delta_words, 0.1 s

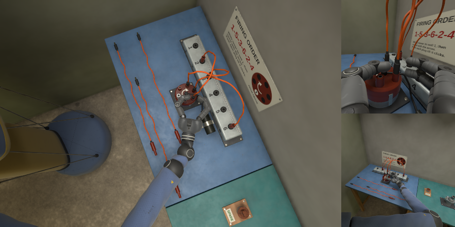R 110 999 262, 16 0 99, 99 -5 -16, 32, tips 0 -28 159, 15 27 160, -15 27 160. Base. Camera 1121, 0 98 18, 100 0 0

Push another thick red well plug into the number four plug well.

R left 1 up 1 near 5t500500500i500500500m500501500 B500500500
